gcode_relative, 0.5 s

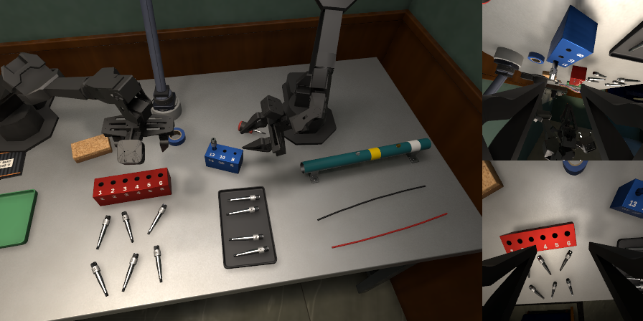R 292 14 172, -4 -5 -100, -4 100 -5, 66. L 229 258 126, -2 -87 -50, 99 7 -15, 45. Camera 739 224 766, -56 3 -82, 4 100 1

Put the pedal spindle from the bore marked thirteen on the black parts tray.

T2 G91 G1 X-11.4 Y-28.1 Z-18.9 A-7.9 B-7.8 C-11.7 S45.5
